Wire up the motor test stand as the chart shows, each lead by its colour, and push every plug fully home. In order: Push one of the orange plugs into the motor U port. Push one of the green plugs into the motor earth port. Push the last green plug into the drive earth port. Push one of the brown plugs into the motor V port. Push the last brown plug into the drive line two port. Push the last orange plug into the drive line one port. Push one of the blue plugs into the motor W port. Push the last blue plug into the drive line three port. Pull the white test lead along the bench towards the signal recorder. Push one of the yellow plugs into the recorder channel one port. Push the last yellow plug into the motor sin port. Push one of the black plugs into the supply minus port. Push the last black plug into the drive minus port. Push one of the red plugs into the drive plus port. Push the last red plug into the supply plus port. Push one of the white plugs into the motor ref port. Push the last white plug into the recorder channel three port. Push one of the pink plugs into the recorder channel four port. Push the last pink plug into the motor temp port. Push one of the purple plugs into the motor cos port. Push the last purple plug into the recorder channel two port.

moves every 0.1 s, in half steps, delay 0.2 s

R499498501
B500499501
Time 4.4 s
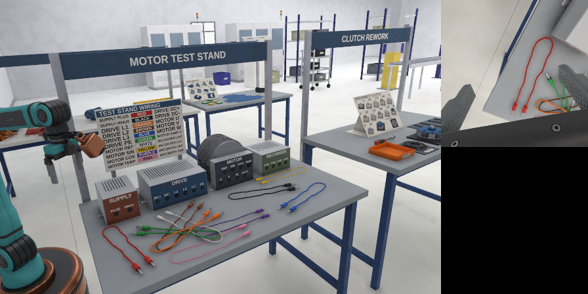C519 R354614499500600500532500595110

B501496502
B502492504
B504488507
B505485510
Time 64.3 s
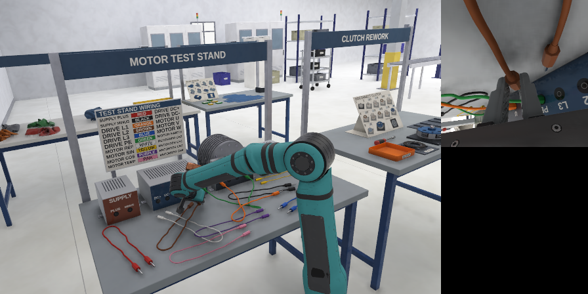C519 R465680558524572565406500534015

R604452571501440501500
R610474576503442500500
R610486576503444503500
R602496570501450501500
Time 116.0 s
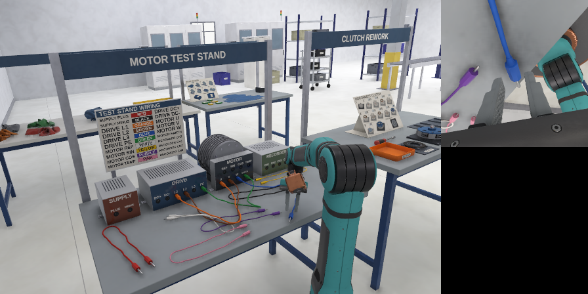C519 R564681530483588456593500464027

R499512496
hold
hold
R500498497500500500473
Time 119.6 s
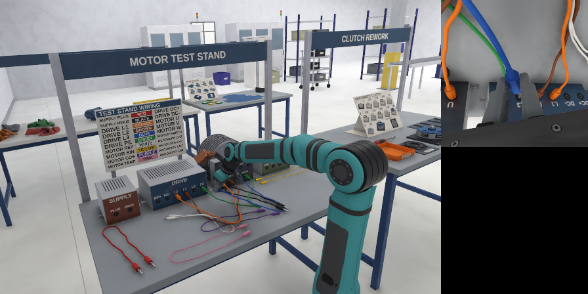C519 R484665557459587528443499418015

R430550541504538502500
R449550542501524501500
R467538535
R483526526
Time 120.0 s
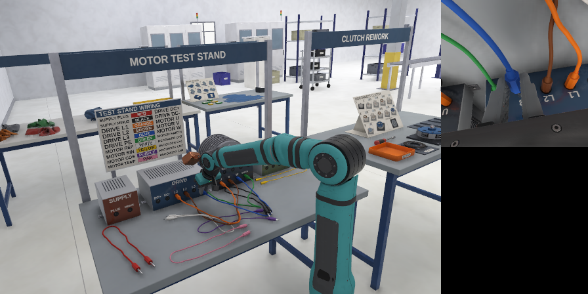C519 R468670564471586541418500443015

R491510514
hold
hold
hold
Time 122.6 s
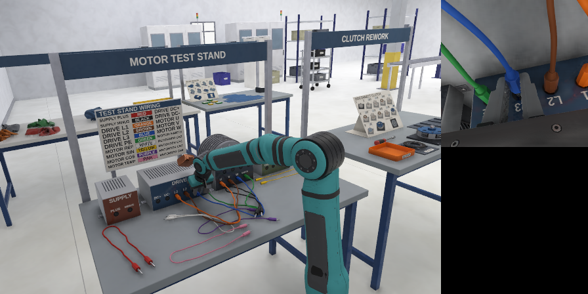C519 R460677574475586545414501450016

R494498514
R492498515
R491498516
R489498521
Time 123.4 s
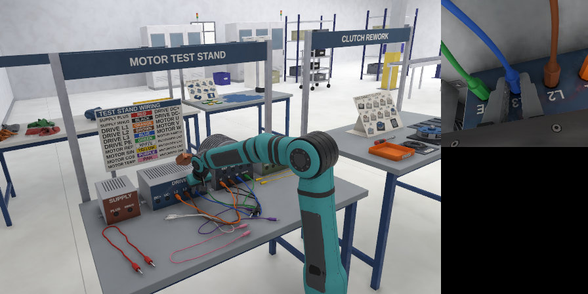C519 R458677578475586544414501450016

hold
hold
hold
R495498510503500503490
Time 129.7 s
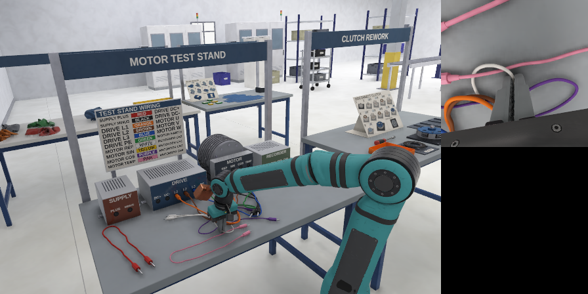C519 R489687510489598517414500449003

hold
R501498499
hold
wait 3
R507488496
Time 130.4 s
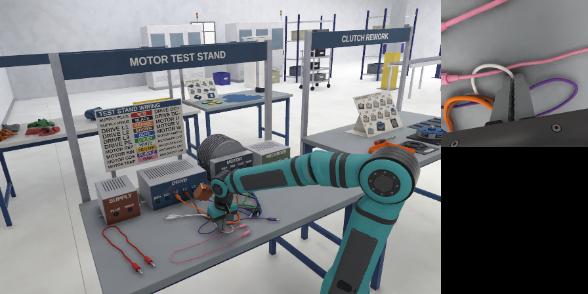C519 R489687510490598517414500449003

R513476491501500499500
R524456484
R534440478
R540428475
R543422473501500501500
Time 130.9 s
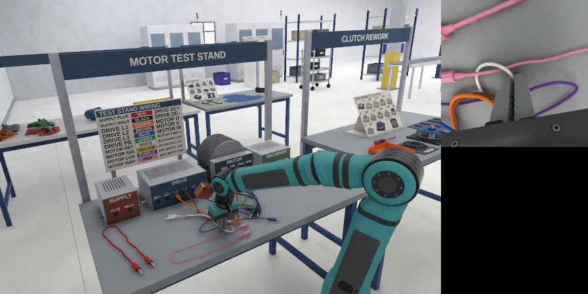C519 R490684509490598518414500449003

R542418478
R541412485
R539404492503500500500
R537398499503500500500
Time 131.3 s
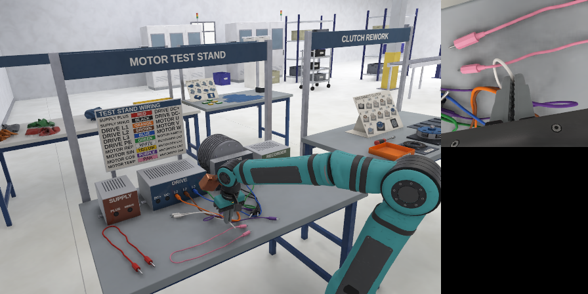C519 R497672505489598518414500449003

R537394502504500502500
R537394505
R538394504504500502500
R538394504
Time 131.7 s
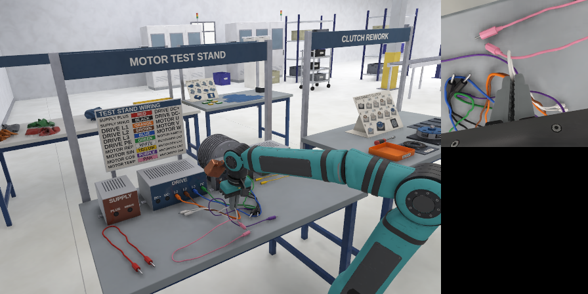C519 R503656505489597520414500449003

R537392505503500500500
R537392505503500500500
R534392508504500502500
R533394510
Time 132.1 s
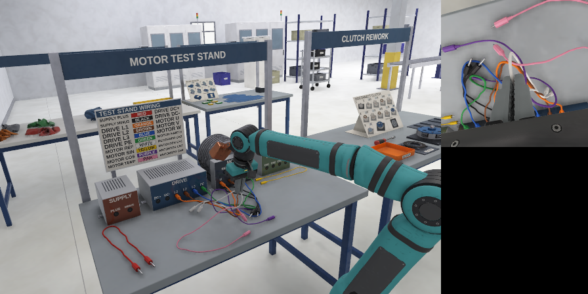C519 R509639506487597521414500449003

R532394515504500502500
R530394519
R530394522503500500500
R530394522504500502500
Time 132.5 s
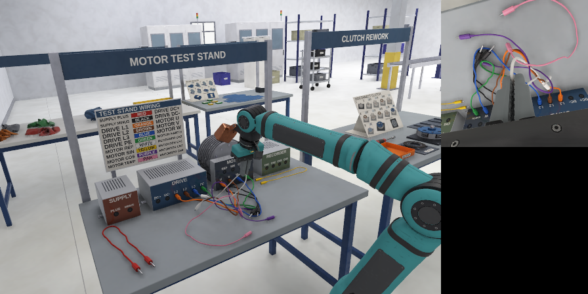C519 R514622508486596523414500449003

R530394522
R530392522504500502500
R530394522
R527400521503500500500
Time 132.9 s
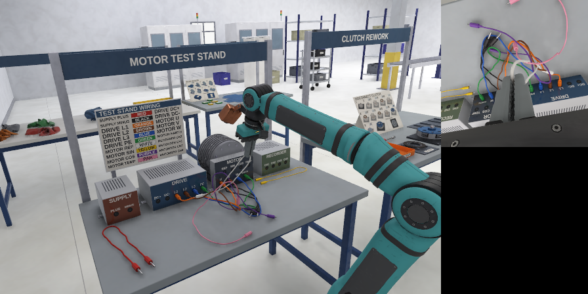C519 R518607511485596524414500449003

R523418517
R518438514503500500500
R511462506
R507480502
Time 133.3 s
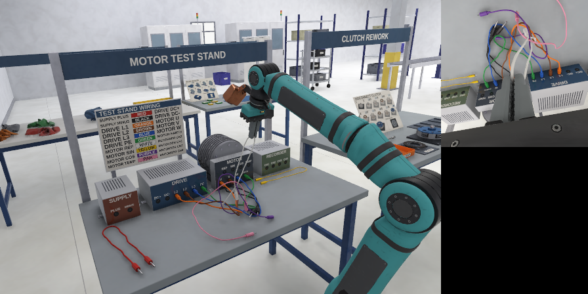C519 R523588515485595526414500449003

hold
hold
hold
hold
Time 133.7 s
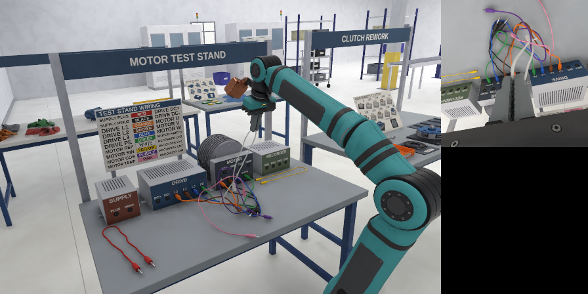C519 R524584516485595527414501449003

hold
hold
R502498496
hold
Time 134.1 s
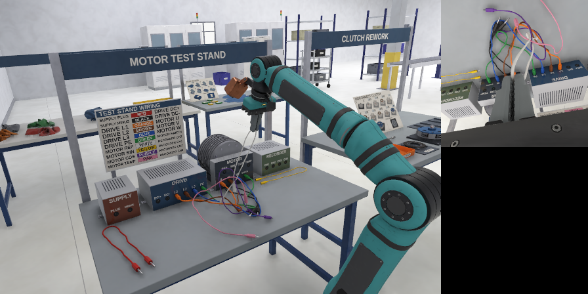C519 R524584516485595527414501449003

hold
hold
hold
hold
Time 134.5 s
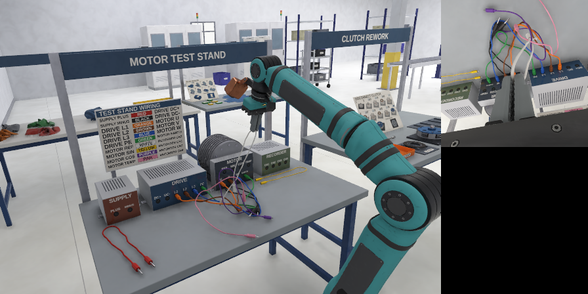C519 R524584516485595527414501449003

hold
hold
hold
hold
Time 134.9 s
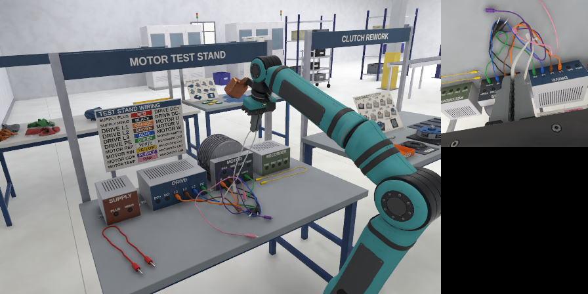C519 R524584516485595527414501449003

hold
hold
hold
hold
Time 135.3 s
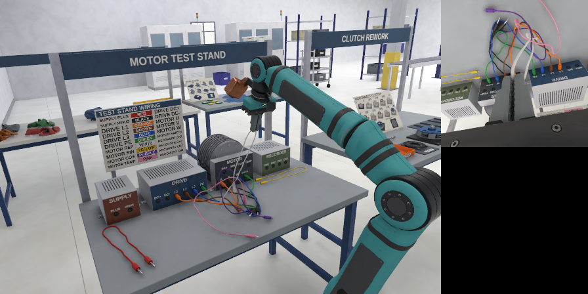C519 R524584516485595527414501449003

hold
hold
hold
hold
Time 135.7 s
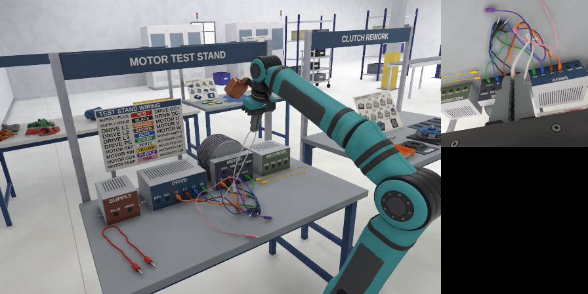C519 R524584516485595527414501449003

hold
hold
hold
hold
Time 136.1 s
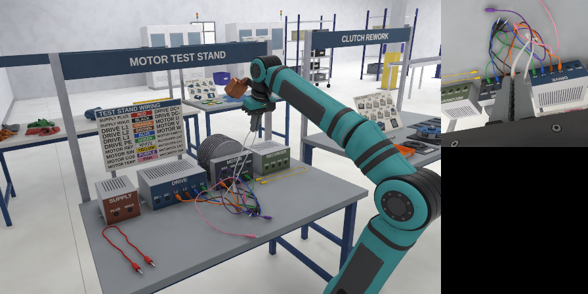C519 R524584516485595527414501449003

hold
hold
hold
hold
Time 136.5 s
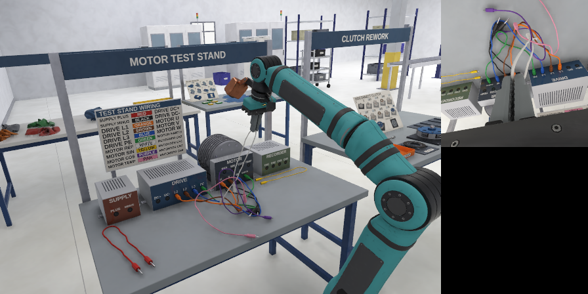C519 R524584516485595527414501449003

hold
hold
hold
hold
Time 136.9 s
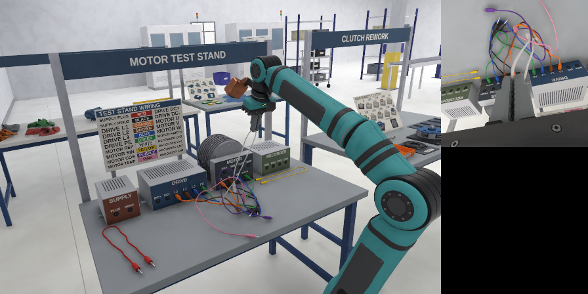C519 R524584516485595527414501449003

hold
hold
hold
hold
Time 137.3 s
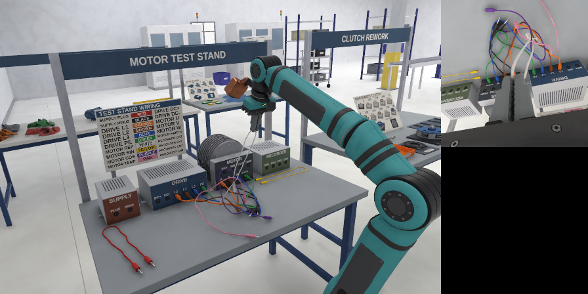C519 R524584516485595527414501449003

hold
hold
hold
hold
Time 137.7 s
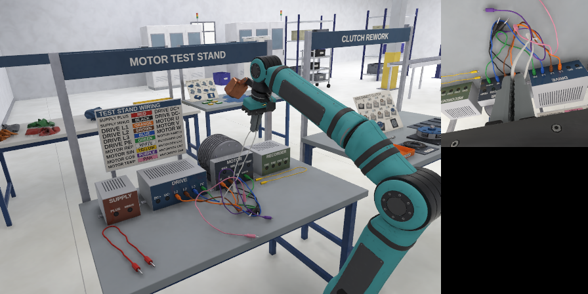C519 R524584516485595527414501449003

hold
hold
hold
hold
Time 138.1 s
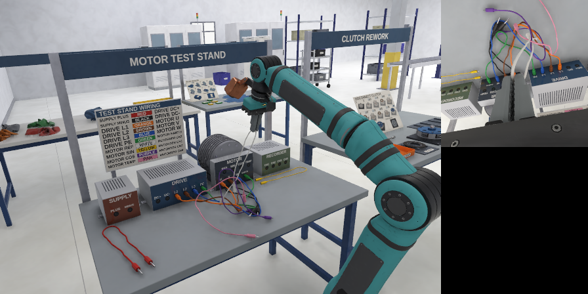C519 R524584516485595527414501449003

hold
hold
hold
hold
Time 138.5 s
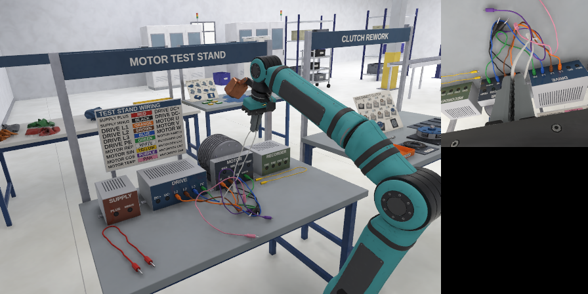C519 R524584516485595527414501449003

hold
R496488504501500501500
R490478509
R477460523503502503500
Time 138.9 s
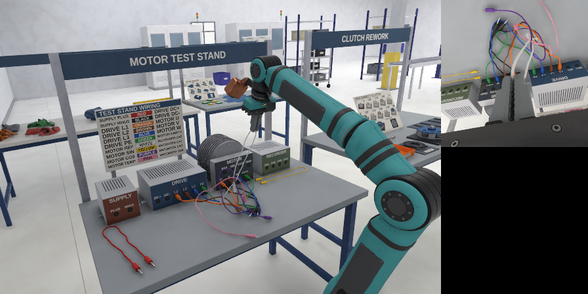C519 R524584516485595527414501449003

R468444531
R459432539503502503500
R457424541504500502500
R458420540505500503500
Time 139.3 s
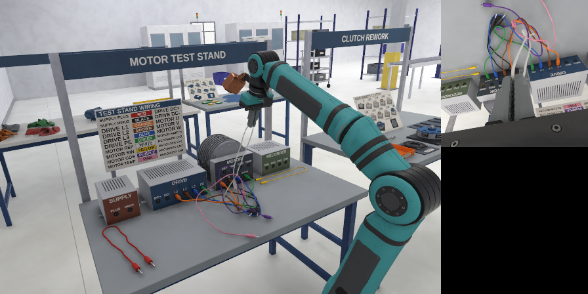C519 R521579519484595528414500449003

R461416537
R463412533503500503500
R463410533503500503500
R464412532504500502500
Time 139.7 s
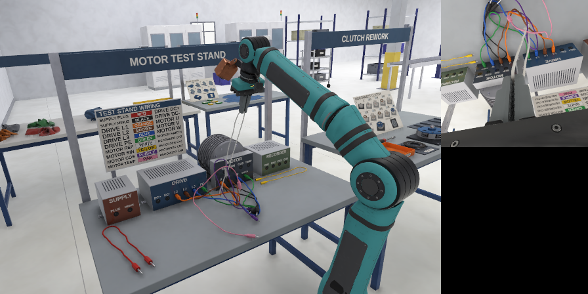C519 R514567526483594530414500450003

R467418529504500502500
R475432523
R482448516
R490472509501500501500
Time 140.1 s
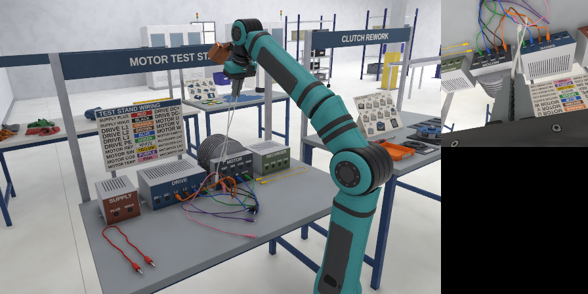C519 R508553532482593532414500450003

hold
hold
hold
hold
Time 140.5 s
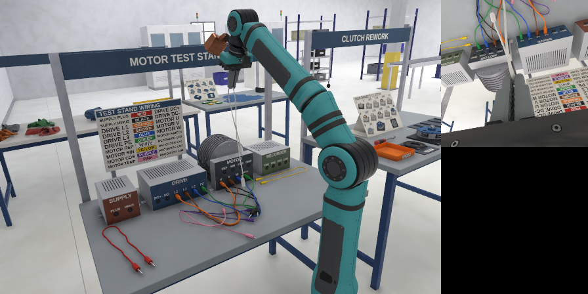C519 R506547534481593532414500450003

hold
hold
hold
hold
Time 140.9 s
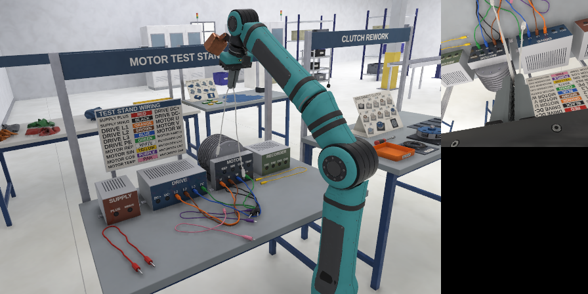C519 R506547534481593532414500450003

hold
hold
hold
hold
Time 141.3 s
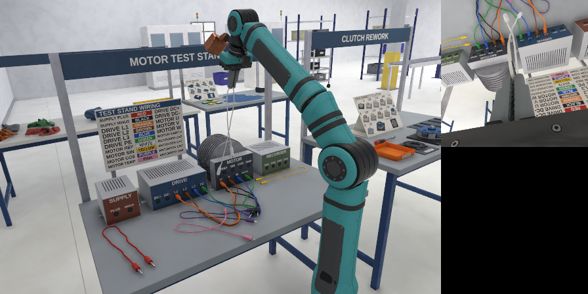C519 R506547534481593532414500450003

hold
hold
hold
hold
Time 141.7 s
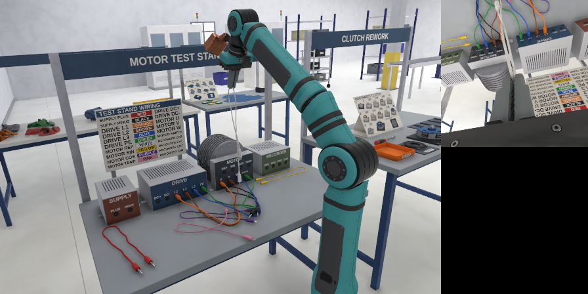C519 R506547534481593532414500450003

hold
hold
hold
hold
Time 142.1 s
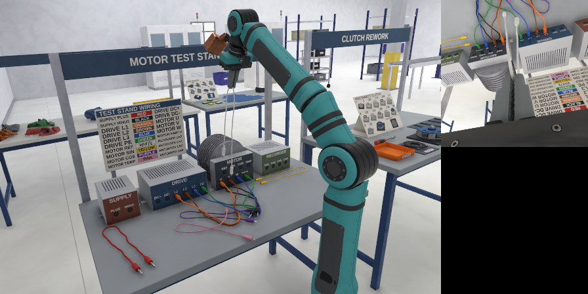C519 R506547534481593532414500450003

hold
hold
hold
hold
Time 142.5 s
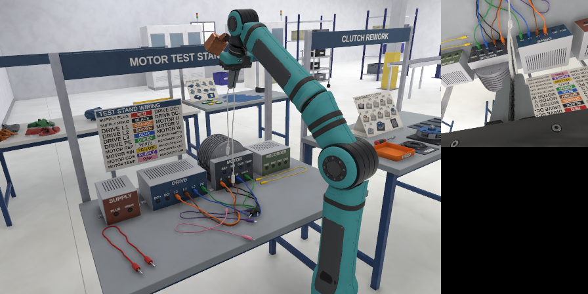C519 R506547534481593532414500450003

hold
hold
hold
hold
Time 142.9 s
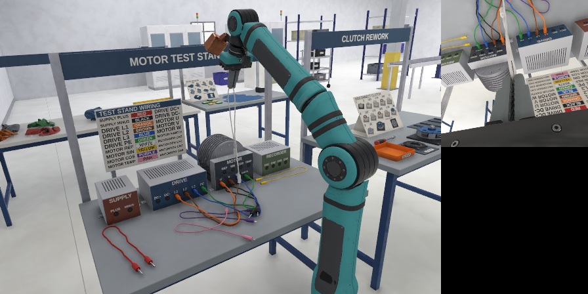C519 R506547534481593532414500450003

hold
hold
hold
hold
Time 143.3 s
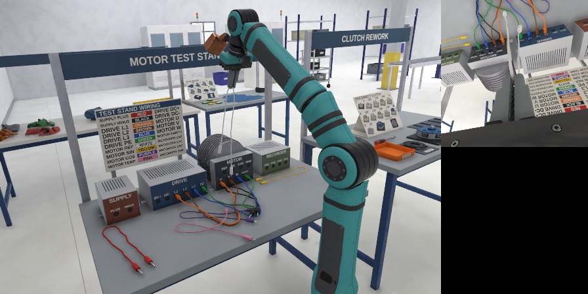C519 R506547534481593532414500450003

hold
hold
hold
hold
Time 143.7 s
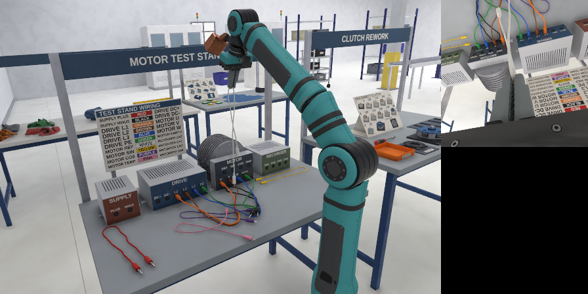C519 R506547534481593532414500450003

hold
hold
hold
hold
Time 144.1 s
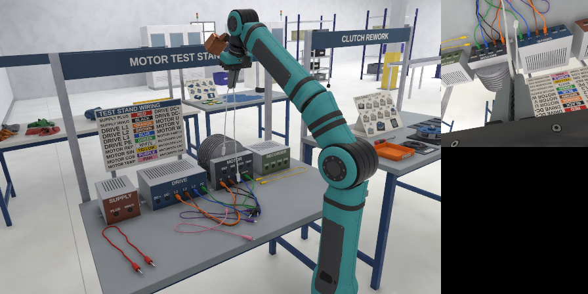C519 R506547534481593532414500450003

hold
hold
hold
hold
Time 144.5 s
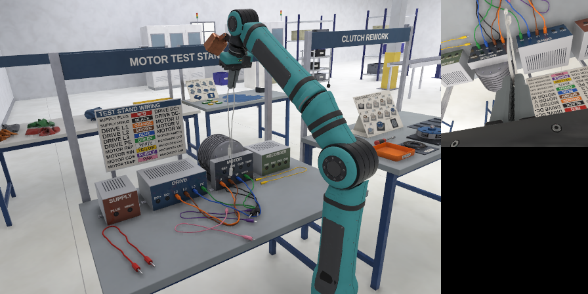C519 R506547534481593532414500450003

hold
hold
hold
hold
